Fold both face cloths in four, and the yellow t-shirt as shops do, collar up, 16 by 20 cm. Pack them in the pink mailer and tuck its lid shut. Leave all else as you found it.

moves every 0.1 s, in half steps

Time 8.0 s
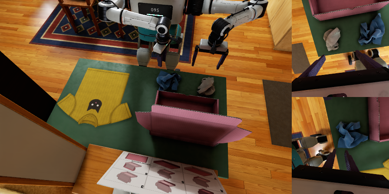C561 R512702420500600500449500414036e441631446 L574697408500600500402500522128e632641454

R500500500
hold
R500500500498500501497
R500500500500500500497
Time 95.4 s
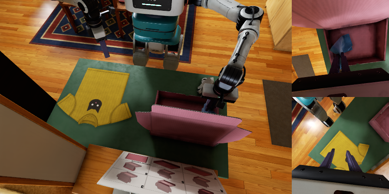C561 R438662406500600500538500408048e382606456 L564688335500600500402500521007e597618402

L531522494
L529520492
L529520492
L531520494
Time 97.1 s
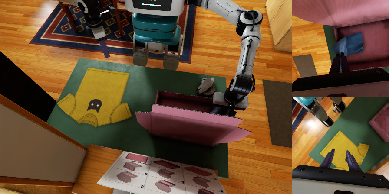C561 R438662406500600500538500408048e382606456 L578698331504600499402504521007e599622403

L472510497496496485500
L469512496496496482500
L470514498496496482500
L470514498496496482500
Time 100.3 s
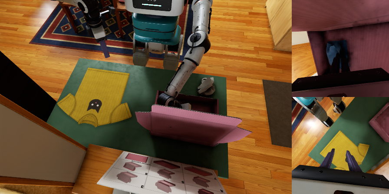C561 R438662406500600500538500408048e383606456 L550722332557582494418557508007e550640395

hold
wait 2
L497498500500500500509
L496494501500500500514
L488492502
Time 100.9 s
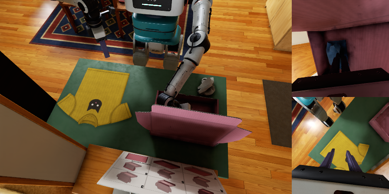C561 R438662406500600500538500408048e383606456 L550721332557582494418557508012e550639395

L481492502500500500509
L471494502
L467492503500500500504
L467490506501500502500
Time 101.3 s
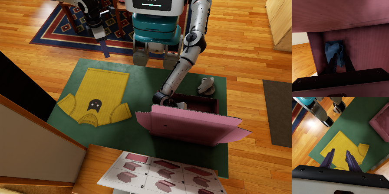C561 R438662406500600500538500408048e382606456 L544719332557582494418557508025e545640396

L468486505501500504504
L472484504501500507500
L478480505502500509500
L490480503503502510500
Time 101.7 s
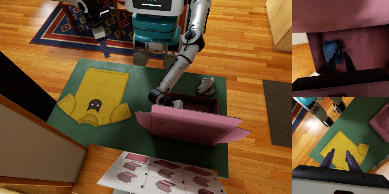C561 R438662406500600500538500408048e383606456 L538716333553585495416553509029e544637396

L496478501502502512504
L501478502501502514500e545460490
L501476504502502516500
L502474506502502516500
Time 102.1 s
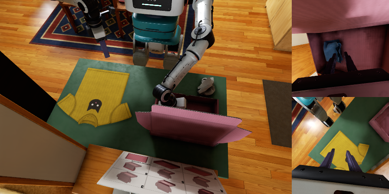C561 R438662406500600500538500408048e382606456 L538711334544590494411544511033e554630393

L501474504502502516503
L502472506504502515500
L501472507504502515500
L502472509502502516500
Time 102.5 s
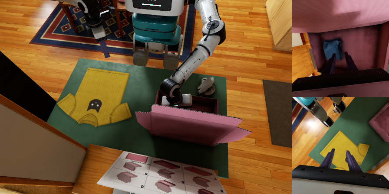C561 R438662406500600500538500408048e382606456 L538705335533594496407534514036e564624393

L502470509502502516503
L503470510503502513500
L502472509502502512500
L501480507502500509500
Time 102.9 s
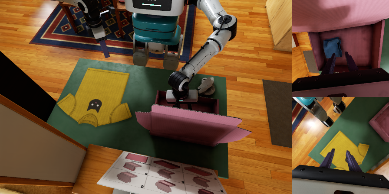C561 R438662406500600500538500408048e382606456 L538698337523597496404523516039e573620394

L501488504502500506500
L501494502
hold
hold
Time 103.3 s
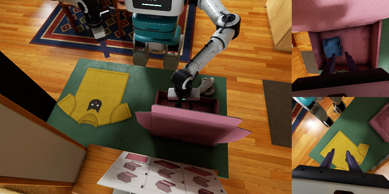C561 R438662406500600500538500408048e382606456 L538697338520598497403521516039e575619395

hold
L504502499501506502500
L509502498502512503503
L515502496502522503500
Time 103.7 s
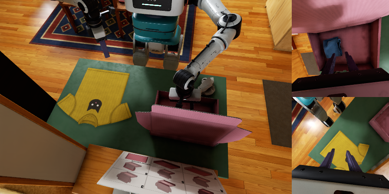C561 R438662406500600500538500408048e382606456 L540697337519598497404519522039e576620395

L518502494504530505500
L519504492505534506500
L519506492505534506500e522500505
L519508492504532505500
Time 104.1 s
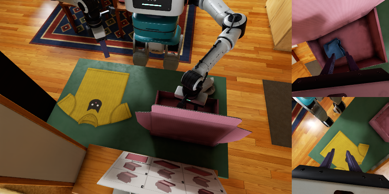C561 R438662406500600500538500408048e383606456 L544698336514599496413514546042e581620396

L519508492504532505503
L518512494505534506500
L518512494505534506500
L518512494504534505500
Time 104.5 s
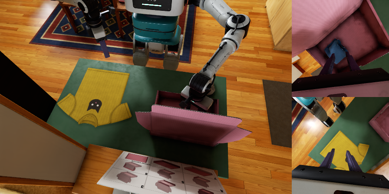C561 R438662406500600500538500408048e382606456 L548700334508600497427508568045e585622397

L516512495502532506503
L516514495505532506500
L516516495505534506500
L515516496504534505500
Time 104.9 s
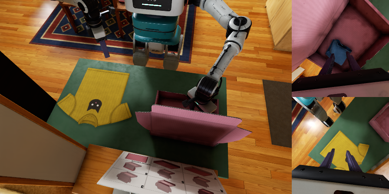C561 R438662406500600500538500408048e382606456 L551703333503600498446503584048e588625398

L515514496504532505500e504504502
L515516496504532505500
L513516494502534503503
L515518496501534502500
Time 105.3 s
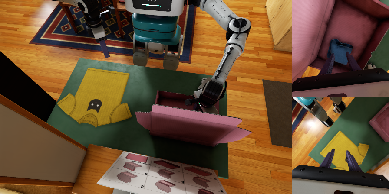C561 R438662406500600500538500408048e383606456 L554707332500600501469499595048e589627398

L515518496500534500500
L515522496500534500500
L513526497500534500500
L510530497497534500500
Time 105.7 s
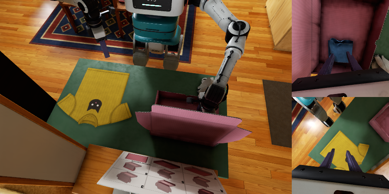C561 R438662406500600500538500408048e383606456 L557711332500600501492499600051e589630398

L508534497497532500500
L502538499500524500500
L494542499500514500500
L490536500500506500500
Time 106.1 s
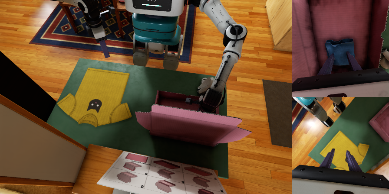C561 R438662406500600500538500408048e383606456 L557721331500600500511500599051e588635398

L491526502e490508497
L497514500e493498498
L500504500e497496500
hold
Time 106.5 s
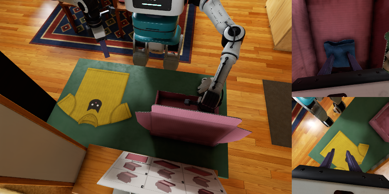C561 R438662406500600500538500408048e382606456 L557723332500600500511500599051e586635397

hold
L497500500
L494500499
L490500500
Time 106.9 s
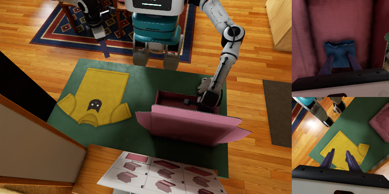C561 R438662406500600500538500408048e382606456 L556723331500600500511500599051e586636397

L490502500
L488502502
L488500502
L488500502
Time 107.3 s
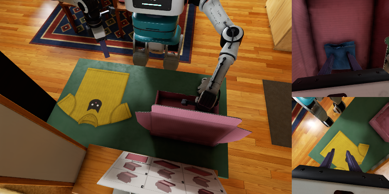C561 R438662406500600500538500408048e382606456 L553723332500600500511500599051e585636397

L490500500
L488502502
L488502502
L488502502
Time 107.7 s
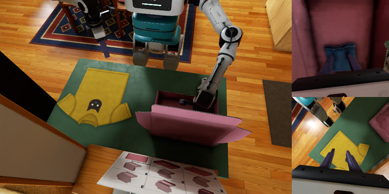C561 R438662406500600500538500408048e382606456 L551724332500600500511500599051e584636396

L490500500
L488500502
L488500502
L488502502
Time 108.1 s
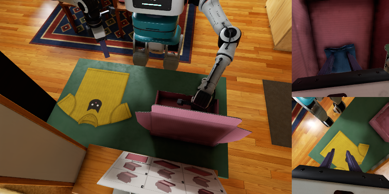C561 R438662406500600500538500408048e382606456 L548724332500600500511500599051e582636396

L488502502
L488500502
L488500502
L488500502
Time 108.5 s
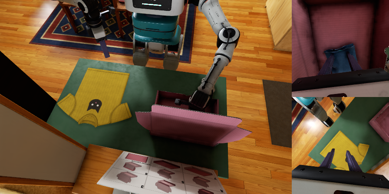C561 R438662406500600500538500408048e382606456 L546724333500600500511500599051e581636396

L490502500
L490502500
L488500502
L488500502
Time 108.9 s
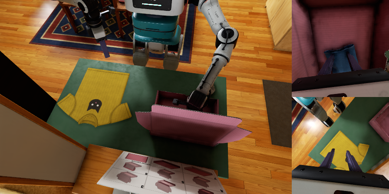C561 R438662406500600500538500408048e382606456 L544724333500600500511500599051e580637395

L490500500
hold
hold
hold
L498488501
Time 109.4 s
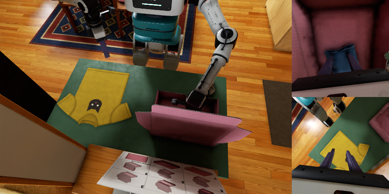C561 R438662406500600500538500408048e382606456 L543724333500600500511500599051e579637395

L494470502
L495448507
L500434513
Re500502500 L509424518e533454507
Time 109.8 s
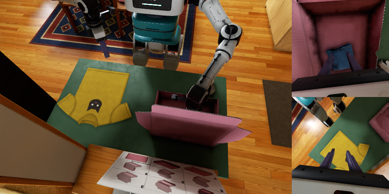C561 R438662406500600500538500408048e382606456 L542714334500600500511500599051e582632396

L516422523e537450511
L519432531
L523446535
L526462543501492502500
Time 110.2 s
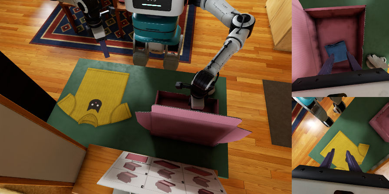C561 R438662406500600500538500408048e382606456 L546699341500600499511501599051e592623399

L530474550503484500500
L534482559502482499500
L537484565500480500500
L539488571501480502500
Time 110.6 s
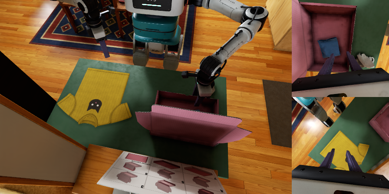C561 R438662406500600500538500408048e382606456 L553694353500600499497501600051e606620407

L539492571503480500500e556492545
L536498568503482500500
L535502567503484500500
L537508565502484499500
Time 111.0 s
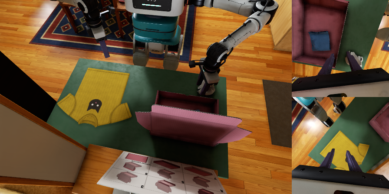C561 R438662406500600500538500408048e383606456 L561693368500600499484501599051e618620418

L535514564502484499500
L532518559503486500500
L527518553503488500500
L521514539502490499500
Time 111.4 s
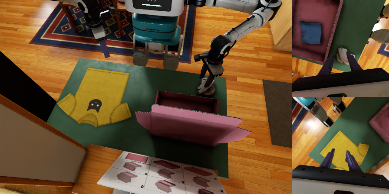C561 R438662406500600500538500408048e383606456 L568697381500600499473501596051e627624428

L513510526502494499500
L504506512
hold
hold
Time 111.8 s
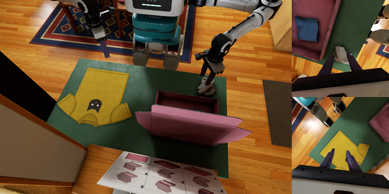C561 R438662406500600500538500408048e383606456 L570698385500600500470500595051e629625431

hold
L500500497504502502497
L499500493508504501493
L497502487514508502500
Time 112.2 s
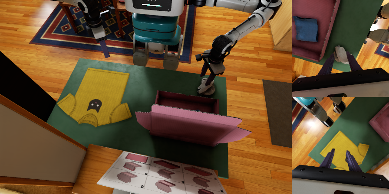C561 R438662406500600500538500408048e383606456 L570698384500600502471498596051e628625430

L495506484520512502490
L494510487524514504500e472492461
L497512490524514504496e469492461
L497514492522514503500
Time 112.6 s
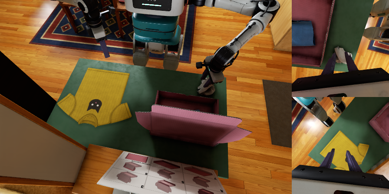C561 R438662406500600500538500408048e383606456 L569700381498598520481480596037e622623421

L496518495521514501496
L496520495522514503500
L496522495521514504496
L498524497521514504500
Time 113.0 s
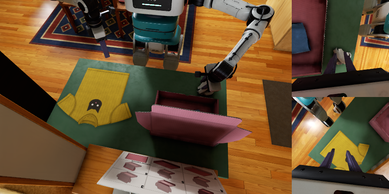C561 R438662406500600500538500408048e382606456 L568704380499593537492463593029e614625413

L497526500522514503497
L496526501521512501500
L497528502520512502500
L499532508511508501500
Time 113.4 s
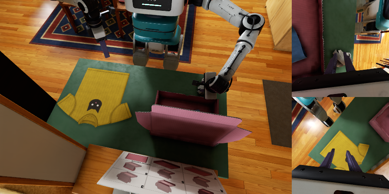C561 R438662406500600500538500408048e382606456 L567710380501585552502448585026e605630406

L501534517
L501528517
L502518512
L501510507
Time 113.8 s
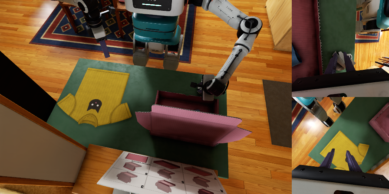C561 R438662406500600500538500408048e382606456 L567716383502585553503447585026e605633406

hold
hold
hold
L500504503
L501510507
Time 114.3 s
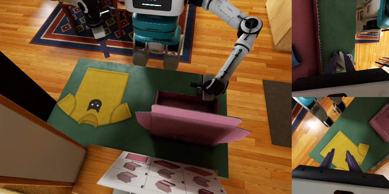C561 R438662406500600500538500408048e382606456 L567717384502585553503447585026e606633406

L500514510
L500514510501500502497
L500514510
L500514510e500496500
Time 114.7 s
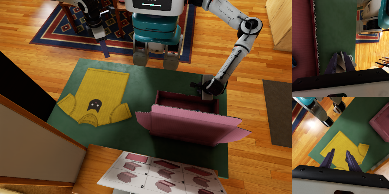C561 R438662406500600500538500408048e382606456 L568720386502585553503447584026e606634407

L499508506e499496498
L498502501
hold
hold
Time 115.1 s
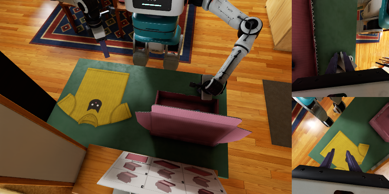C561 R438662406500600500538500408048e382606456 L567721387502585553503447585023e606634407

hold
hold
L500500500500500500491
hold
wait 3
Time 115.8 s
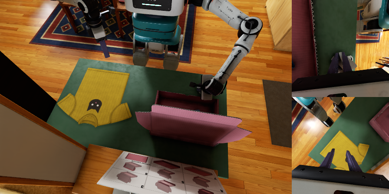C561 R438662406500600500538500408048e382606456 L567721387502585553504447585014e606634407

L500500500500500500497
L500500500500500500493
hold
L500500500500500500495
